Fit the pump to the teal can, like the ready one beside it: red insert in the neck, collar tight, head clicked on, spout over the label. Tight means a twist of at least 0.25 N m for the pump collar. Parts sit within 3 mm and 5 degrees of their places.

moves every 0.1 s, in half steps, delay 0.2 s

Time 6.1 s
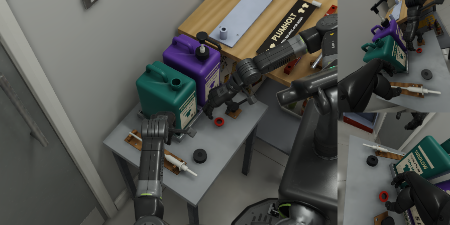C556 R520833467501600500403501477050t515514624i524580625m506579625r490540566l479539560e614761495 L475802428500600500482500402040t515481625i524426625m506426625r490460566l479461559e470754327

L498566492502544499500
L496568493502544501500
L494572493501540502500
L496576495501536502500
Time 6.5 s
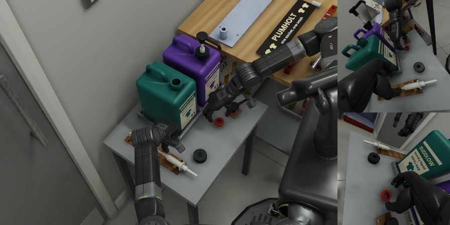C556 R520836468500600500403500477050t515514624i524580625m506579625r490540566l479539560e614762495 L474815427500600500455500411040t515481625i524426625m506426625r490460566l479461559e472762330

L498576494500524500500
L499564496e516528519
L499540498
hold
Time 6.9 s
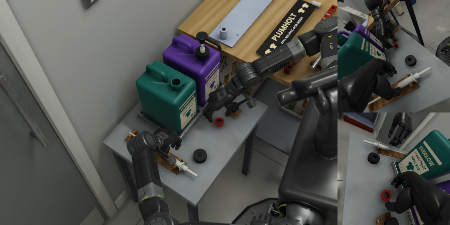C556 R520836468500600500403500477050t515514624i524580625m506579625r490540566l479539560e614762495 L474830426501600500440500420040t515481625i524426625m506426625r490460566l479461559e476770335

hold
hold
hold
hold
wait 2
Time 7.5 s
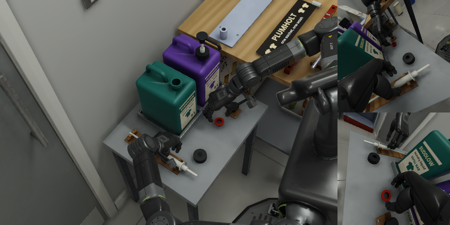C556 R520836468500600500403500477050t515514624i524580625m506579625r490540566l479539560e614762495 L474832426500600500440500420040t515481625i524426625m506426625r490460566l479461559e476770335

hold
R501496498 L501494498
hold
R501494498
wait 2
R499498498
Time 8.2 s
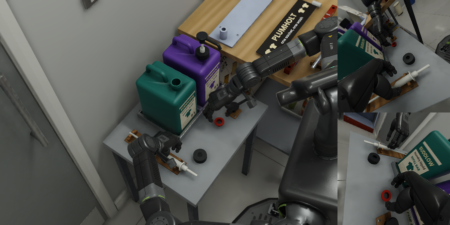C556 R520835467500600500403500477050t515514624i524580625m506579625r490540566l479539560e614761495 L474832426500600500440500420040t515481625i524426625m506426625r490460566l479461559e476770335

L501508498
L501526498
L501542498
L501544498
L501534496
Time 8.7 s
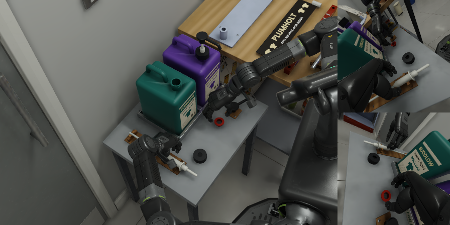C556 R520835467500600500403500477050t515514624i524580625m506579625r490540566l479539560e614761495 L474835426500600500440500420040t515481625i524426625m506426625r490460566l479461559e478772336

L501518496
hold
hold
R501498498
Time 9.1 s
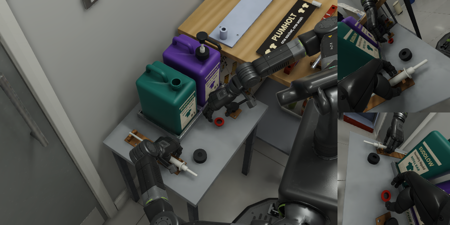C556 R520835467500600500403500477050t515514624i524580625m506579625r490540566l479539560e614761495 L474841426500600500440500420040t515481625i524426625m506426625r490460566l479461559e479775337

R501502498 Lt500496500i500502500m500503500
R501518498 Lt500494500i500504500m500505500
R504534499 Li500504500m500505500
R504546499 Lt500495500i500504500m500505500
R504542499 Lt500495500i500504500m500505500
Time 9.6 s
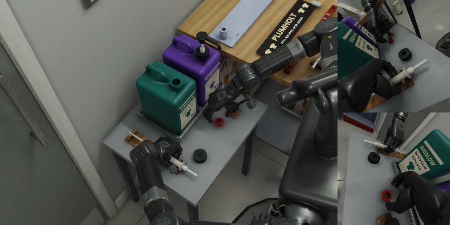C556 R520839467500600500403500477050t515514624i524580625m506579625r490540566l479539560e613763495 L474841426500600500440500420031t515476625i524429625m506430625r490460566l479461559e479775337

R503528497 Lt500495500i500504500m500505500
Lt500495500i500504500m500505500
R500498500500500500500 Lt500496500i500504500m500505500
Lt499500500i500504500m500501500
